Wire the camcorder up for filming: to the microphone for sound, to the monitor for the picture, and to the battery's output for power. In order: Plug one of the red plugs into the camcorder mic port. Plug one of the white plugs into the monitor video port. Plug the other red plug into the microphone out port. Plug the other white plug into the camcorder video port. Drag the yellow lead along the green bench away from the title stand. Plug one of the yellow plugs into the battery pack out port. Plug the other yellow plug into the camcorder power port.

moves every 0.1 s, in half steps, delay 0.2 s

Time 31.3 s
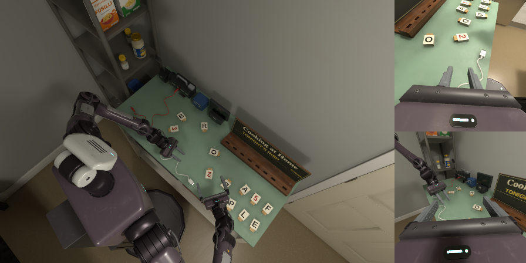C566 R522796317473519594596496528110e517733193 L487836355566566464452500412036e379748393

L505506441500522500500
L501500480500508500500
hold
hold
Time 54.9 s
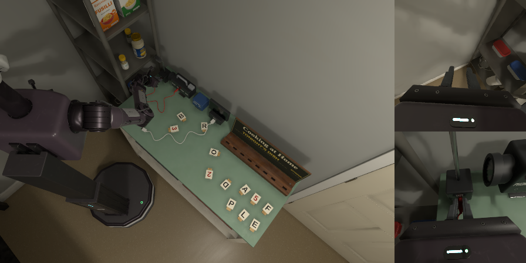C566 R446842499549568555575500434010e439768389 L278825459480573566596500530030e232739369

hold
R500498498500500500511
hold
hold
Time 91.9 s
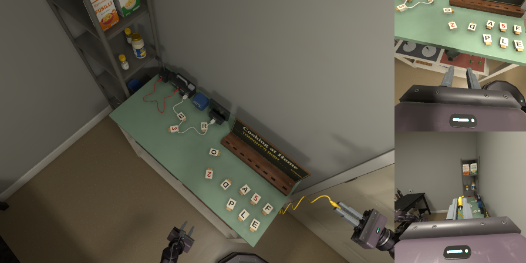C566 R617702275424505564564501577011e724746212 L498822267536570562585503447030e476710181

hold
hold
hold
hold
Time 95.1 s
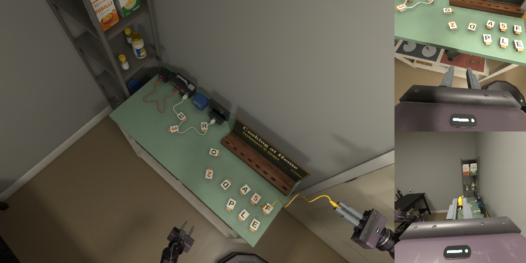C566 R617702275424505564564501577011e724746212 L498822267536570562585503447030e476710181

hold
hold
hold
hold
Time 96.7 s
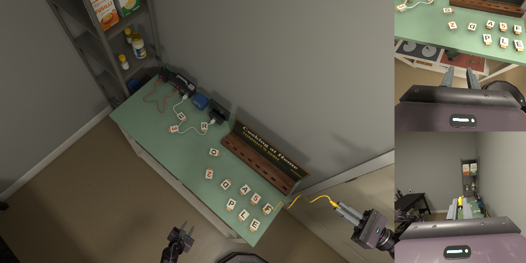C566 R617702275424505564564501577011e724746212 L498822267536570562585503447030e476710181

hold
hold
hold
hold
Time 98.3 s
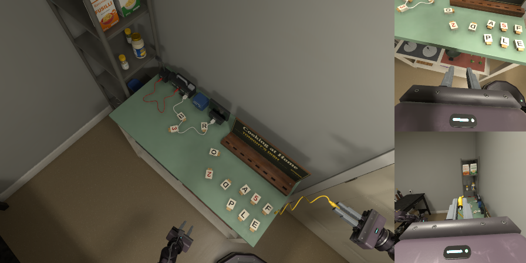C566 R615702275424504565565501576011e720746211 L496822267536570561584504446030e472710182

B497553488
B497551488
B497546488
B497540490
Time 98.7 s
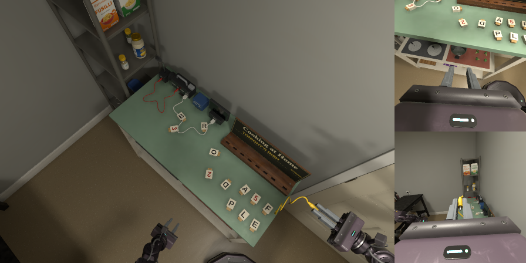C566 R596702274426505567568501574011e701746206 L477822271539570560582503443030e451710186

B498531492
B499519495
hold
B501503499
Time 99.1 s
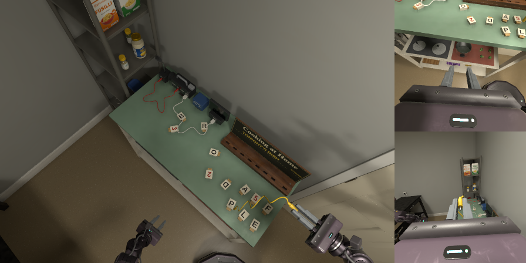C566 R581702274428505570570501572011e684747202 L462822274541570559580503441030e434710190

B503506498
B505512495
B508518494
B510523492
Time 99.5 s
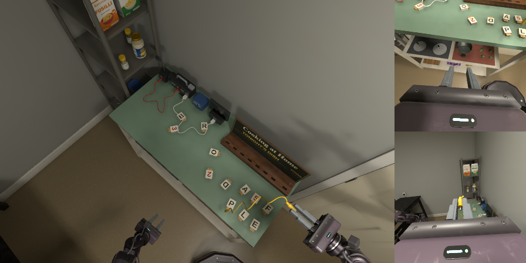C566 R581702274429504570570501571011e682747202 L462822275541570559580504440030e431710192

B511528491
B513532489
B515536487
B516539486
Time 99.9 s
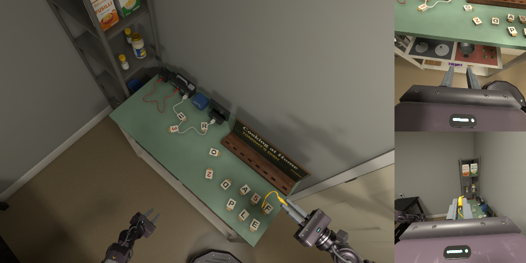C566 R573702279431505572572501569011e673746205 L454822283542570557579503438030e423710200

B518543485
B520546484
B521550482
B522553481
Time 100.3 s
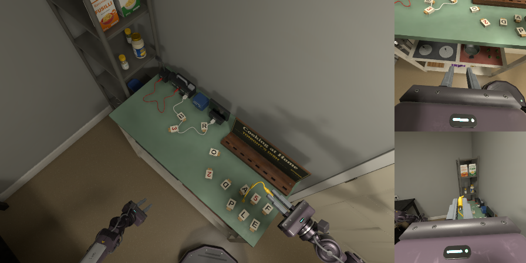C566 R562702287434505575575501566011e659746209 L444822296545570556576503435030e409710214

B524555480
B525557480
B526559479
B526561478
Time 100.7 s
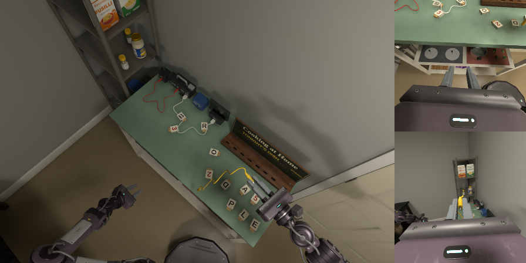C566 R547702299438505578578501562011e640746215 L429822315548570553572503431030e390710235

B526561478
B527562478
B527563478
B527563478
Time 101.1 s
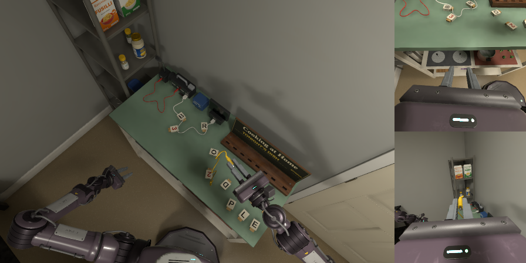C566 R531702314443505582582501557011e618746224 L415822337551570550567503426030e370710261

B527563478
B527562478
B526560478
B525558479
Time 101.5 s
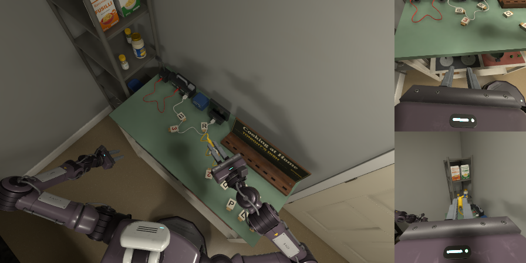C566 R515702330449505586586501551011e596746235 L401822362555570546562503422030e351710288

B524557480
B523555481
B522552482
B521549483
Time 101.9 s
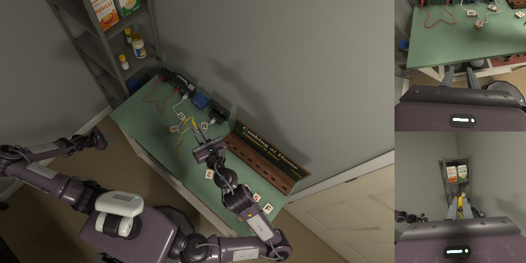C566 R502702347455505589589501545011e576746246 L390822386558570542557503418030e335710316

B520546484
B518542485
B516538486
B514534487
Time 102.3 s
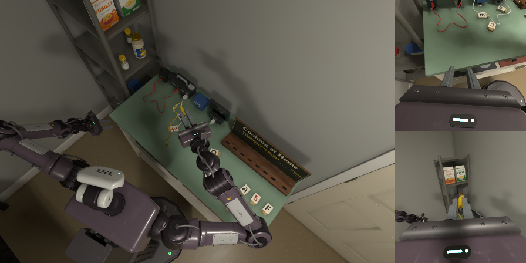C566 R491702362460505591591501540011e560746257 L381822406560570539552503415030e323710339

B513530489
B511525491
B508521493
B506516495
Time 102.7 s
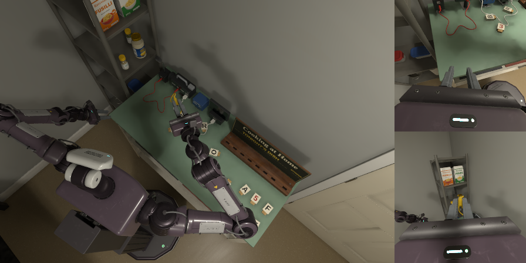C566 R485702371463505593593501537011e549746265 L376822420561570537549503413030e316710356

B505512496
B503506498
hold
hold
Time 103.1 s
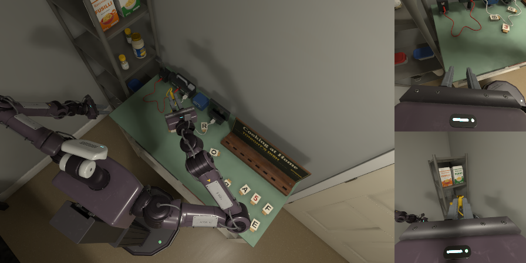C566 R481702377465505594594501535011e543746269 L373822428562570536547503412030e312710364

hold
hold
hold
hold
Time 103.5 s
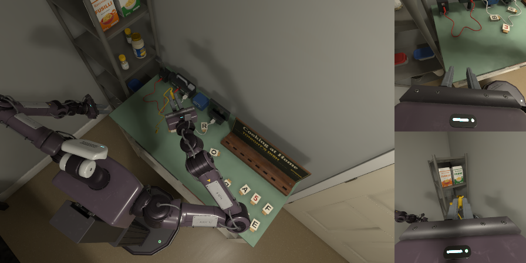C566 R481702377465505594594501535011e543746269 L374822428562570536547503412030e312710365

hold
hold
R473500519496494499500
R442504544493488495500
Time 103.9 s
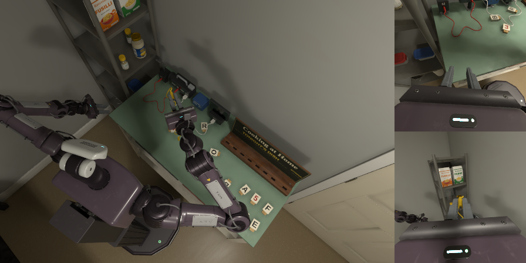C566 R481702378465505594594501535011e543746270 L373822429562570536547503412030e312710365

R428506556491486491500
R428506556491486491500
R429502552491488493500
R431502550491488493500
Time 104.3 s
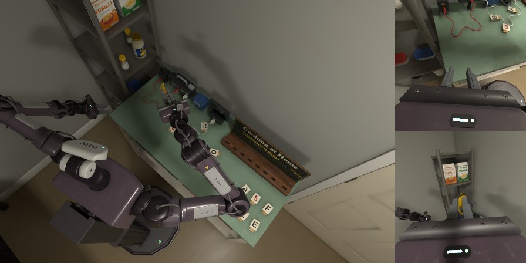C566 R471703386459511590591500542011e542744286 L374822429562570536547503412030e312710365

R433502547491486493500
R435504549491486495500
R435506551491486495500
R433504551491486493500
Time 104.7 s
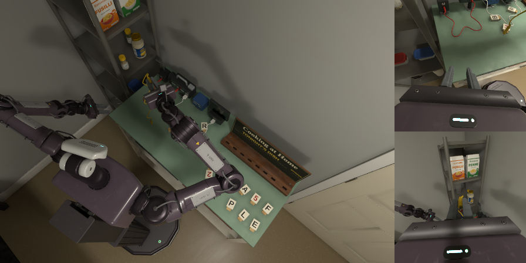C566 R455704398450520585586498551011e536737306 L373822429562570536547503412030e312710365

R433502551491488493500
R433502549491488493500
R433504549491486493500
R435506549491486493500
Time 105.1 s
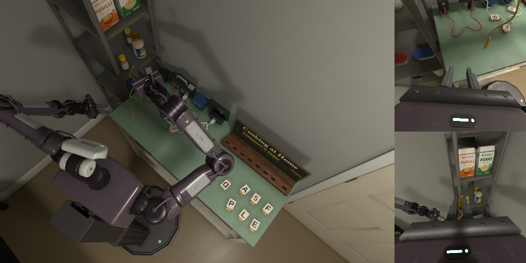C566 R440706411443529577580499560011e526730321 L374822429562570536547503412030e312710365

R439514546491486493500
R447526535491486493500
R483544505495490497500
R520560474
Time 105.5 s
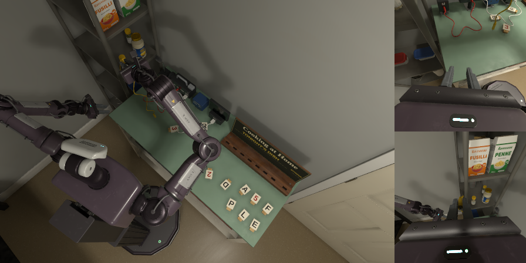C566 R425708423437538568573499568011e513723332 L373822429562570536547503412030e312710365

R544566456
R547566452
R545568452498500498500
R541572453
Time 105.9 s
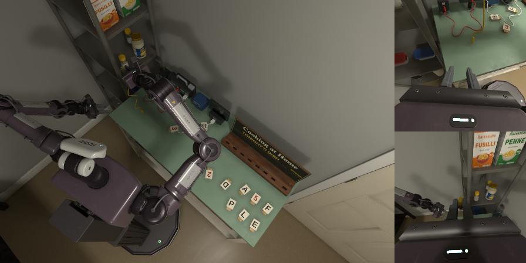C566 R426721420435540564570500571011e517731330 L373822429562570536547503412030e312709365

R545578450497500496500
R550580447495500497500
R552580445495500497500
R552580445
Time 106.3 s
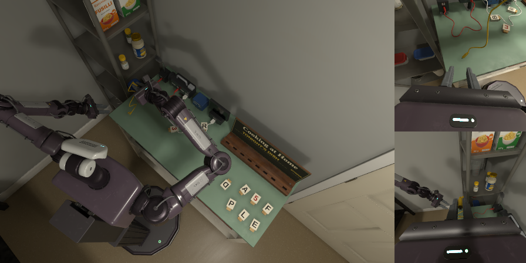C566 R436737410436542564570499571011e528743320 L373822429562570536547503412030e312710365

R552582445497498496500
R550582447495498497500
R550582447495500497500
R550580447495500497500
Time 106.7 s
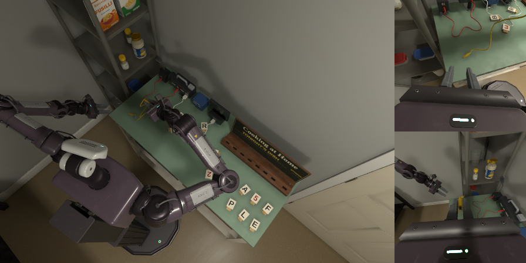C566 R448755399437545563570499571011e536753303 L374822429562570536547503412030e312710365

R550580445495500497500
R550582447497500496500
R552582447497500496500
R552582447495500497500
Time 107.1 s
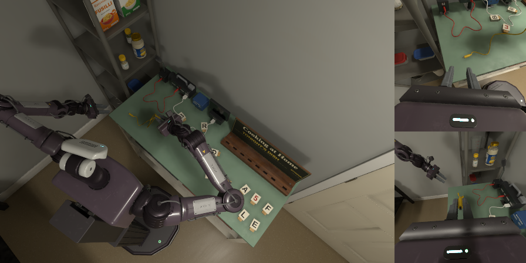C566 R459773388438549561570500571011e540759284 L373822429562570536547503412030e312710365

R550582447495500497500
R550580447497500496500
R550580447497500496500
R552582447497500496500
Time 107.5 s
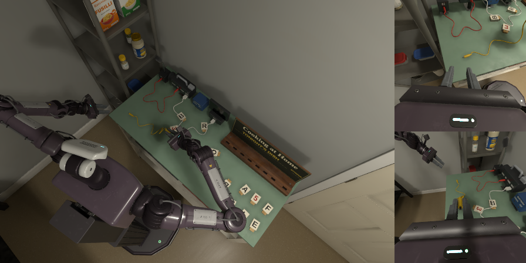C566 R470792377439552560570500571011e541759265 L374822429562570536547503412030e312710365

R552582447497500496500
R550582447495500497500
R550580447495500497500
R551580449497500496500
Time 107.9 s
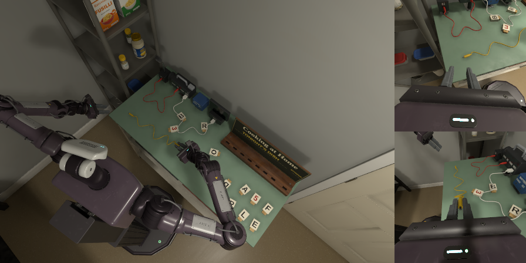C566 R480807367441555559570500571011e539756252 L373822429562570536547503412030e312710365

R545580452497500496500
R540576459497500496500
R529562469
R521552476
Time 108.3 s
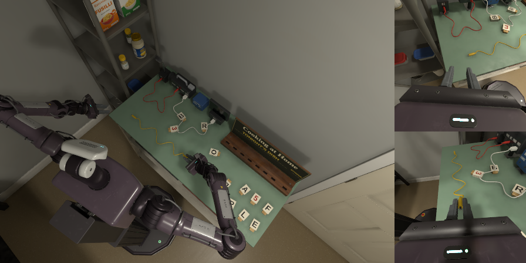C566 R492828355442558557570500571011e537754246 L374822429562570536547503412030e312710365

R515548481 L500498498
R516546483
R516546483
R514544484
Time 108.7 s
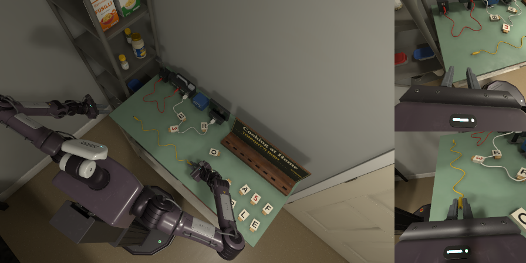C566 R498840350442559557570500571011e537756246 L374822429562570536547503412030e312710365

R506526489
R501508496
hold
hold
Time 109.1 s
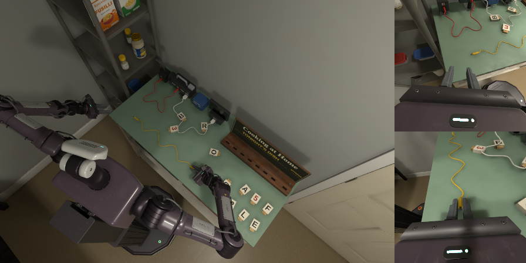C566 R500849347442558557570499571011e536759247 L374822429562570536547503412030e312710365

R501504496498500498510
hold
hold
R500502498
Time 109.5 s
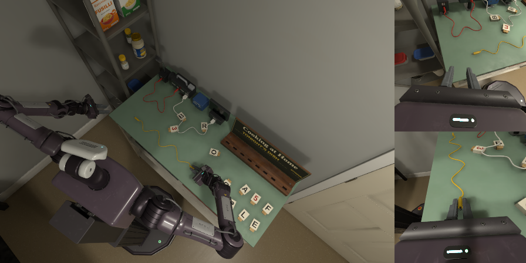C566 R500849347442558557570499571011e536759247 L374822429562570536547503412030e312710365

R500492498 L507498493500502500497
R507462491 L538504474500512498497
R513432482 L572510454500522498500
R505420471 L588510443500526498500
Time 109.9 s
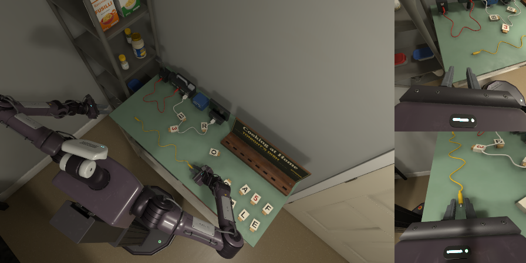C566 R500848347442559557570500571021e536759247 L375822428562570535546503411030e312710365

R492420461 L592510443500528498500
R472422452 L590510443500528498500
R457424448 L588510441500528498500
R451428445 L586510444500528498500
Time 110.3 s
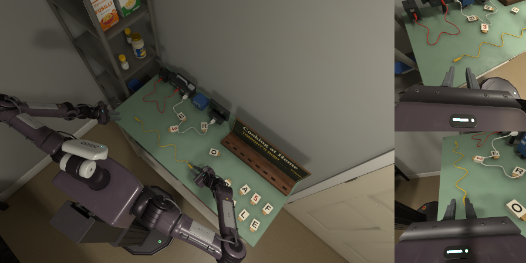C566 R501831340443559557570499571021e535745239 L395825416569569521527502404027e311716369

R453434449e463426457 L586512444500528498500
R471460468 L588512445500528498500
R490486489500500502500 L588510445500528498500
L588510445500526498500
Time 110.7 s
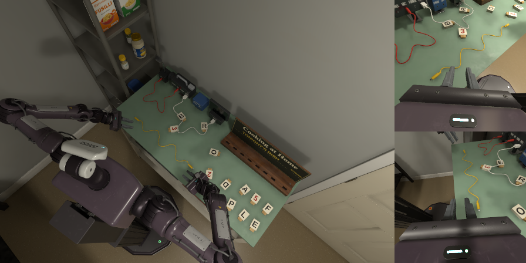C566 R491816329443559557570499571021e528727230 L414828404573568506506502400027e310730373

L588510443500526498500
L588510441500528498500
L586510442500528498500
L586512442498528498500
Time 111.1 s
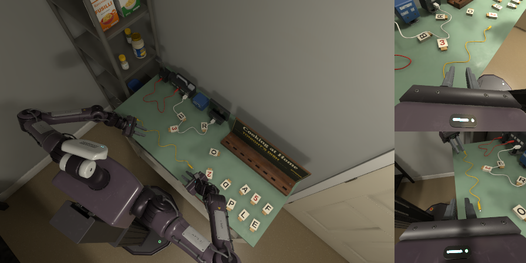C566 R491816329442559557570500571021e527726229 L434830392574567490486502401027e313757376

L584512444498528498500
L584510444498528498500
L586510444498528498500
L584510444500528500500
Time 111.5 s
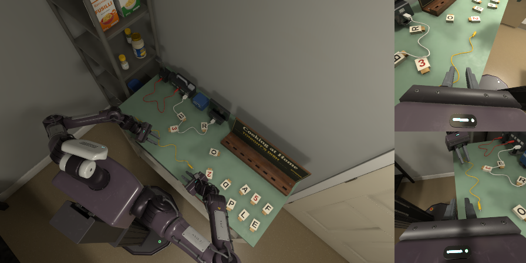C566 R491816329442559557570500571021e527726229 L454833380571565474465501407027e329778380

L584510444500526500500
L582510444498526498500
L582512444498528498500
L582510446500528498500
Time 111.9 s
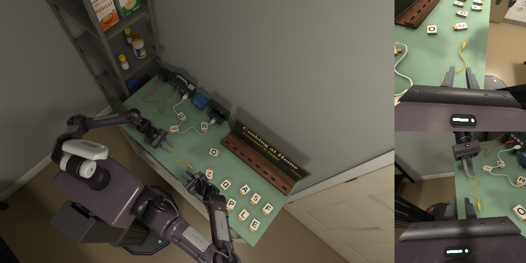C566 R491816329442559557570500571021e527725229 L473836368564565459446500416027e352789385

L575508449500524498500
L544506469500514498500
L513500490
L496498501500500500500
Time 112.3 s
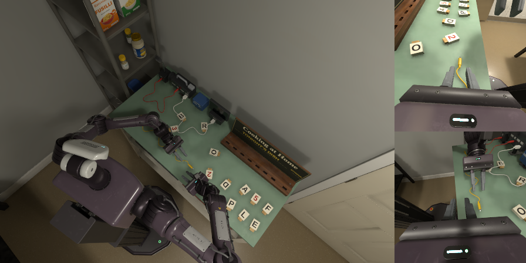C566 R491816329442559557570500571021e527725229 L490838357556563446430500428027e376791387

hold
hold
hold
hold
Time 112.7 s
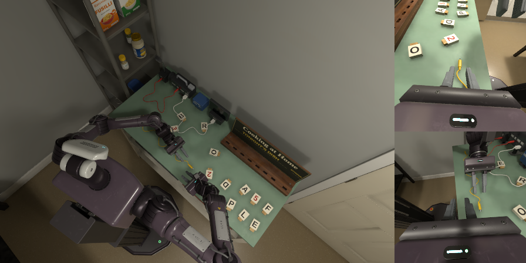C566 R491816329442559557570500571021e527725229 L491838356555563446430500429027e379791387

hold
hold
R494498499 L496498501
R496498499
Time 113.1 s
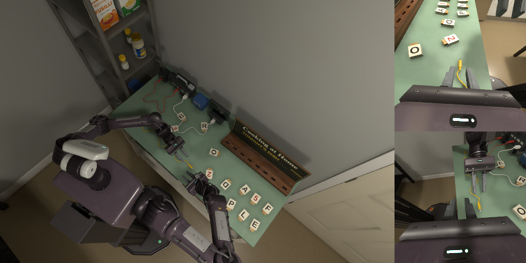C566 R491816329442559557570500571021e527725229 L491839356555564446430500429027e379791387

R498498498
hold
hold
L517520479500498500500
L534540462500496500500
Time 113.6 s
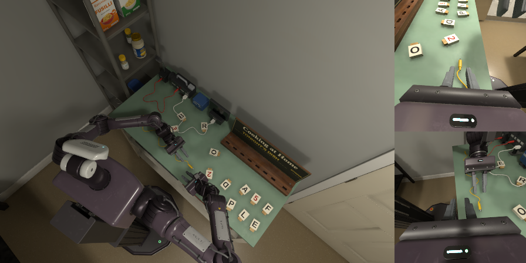C566 R491816328442559557570500571021e527725229 L491839357555563446430500429027e379791387

L532544462500496500500
L522538474500496500500
L512532484
L503524493
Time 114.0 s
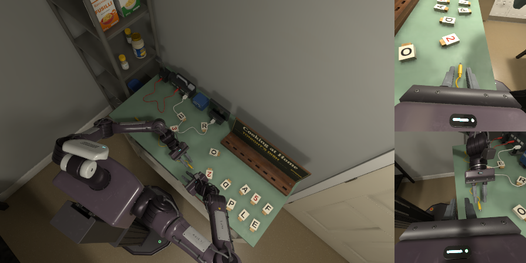C566 R491816328442559557570500571021e527725229 L497846350556564447432500427027e384794383

L497512496
L498502498
hold
L498504498500500500473
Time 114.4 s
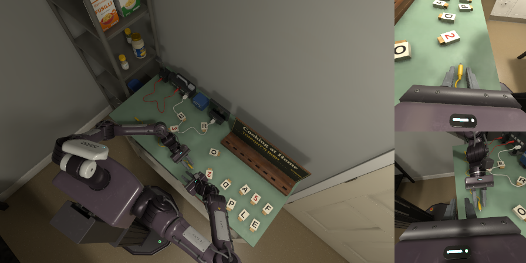C566 R491816329442559557570500571021e527725229 L499850349557563447432500427026e385795381

hold
hold
hold
hold
hold
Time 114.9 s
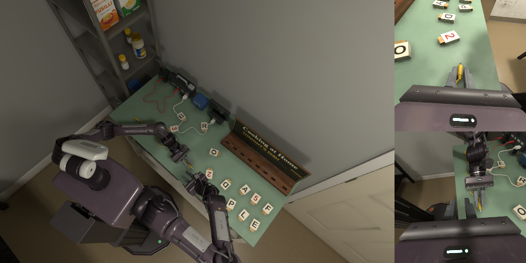C566 R491816328442559557570500571021e527725229 L499850349557563447432500427011e385795381

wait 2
L498456498
L500410500500498500500
L501390508500488500500e488488516
L499396516500476500500
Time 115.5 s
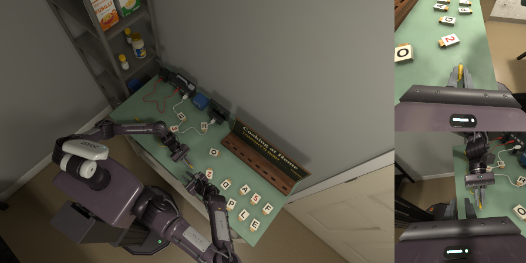C566 R491816329442559557570500571021e527725229 L499844349557563447432500426010e385795382

L500398522500468498500
L501400528500464498500
L503406534498462498500
L504414540498462498500
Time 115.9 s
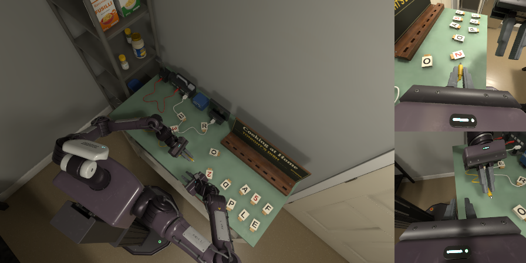C566 R491816328442559557570500571021e527725228 L499822353566563460448500415010e381792385

L503426554500462498500
L501436569500462498500e502488512
L499450581500462498500e502488510
L501462591500462500500e500486512
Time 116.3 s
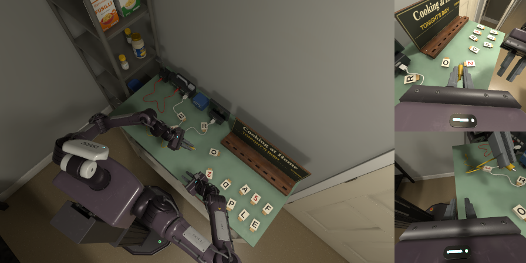C566 R491816328442559557570500571021e527725228 L500804364576562480475500403010e379789388

L500474599502462500500e498486511
L500488601502462498500
L498500602500462498500
L498512600500462498500
